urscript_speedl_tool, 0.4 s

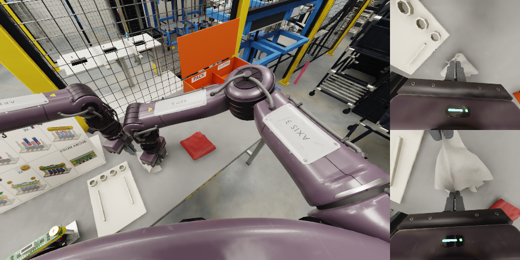R -156 582 271, -1 100 0, 30 0 95, 2. L -264 546 299, 18 98 -5, 25 1 97, 3. Base. Head -6 53. Camera 630, 0 80 60, 100 0 0

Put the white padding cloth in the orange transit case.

speedl(in_tool([-0.002, 0.001, -0.065, -0.02, 0.14, -0.12]), a=5) # right
rq_move(254) # right
speedl(in_tool([-0.001, -0.001, -0.004, 0.00, 0.00, 0.00]), a=5) # left
rq_move(255) # left
set_base([0.000, 0.000, 0.000])
set_head([0.00, 0.00])
